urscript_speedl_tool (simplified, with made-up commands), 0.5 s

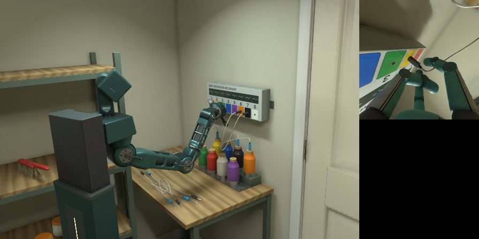R 176 376 1717, -7 3 100, -100 1 -7, 30, tips 0 29 106, 18 10 153, -17 10 153. Base. Camera 755, -1 25 97, 100 5 0

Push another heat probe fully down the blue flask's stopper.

speedl(in_tool([-0.001, 0.008, -0.068, 0.00, 0.00, 0.00]), a=5)
rq_move(205)
set_thumb([0.000, 0.000, 0.000])
set_index([0.000, 0.000, 0.000])
set_middle([0.000, 0.000, 0.000])
set_base([0.000, 0.000, 0.000])
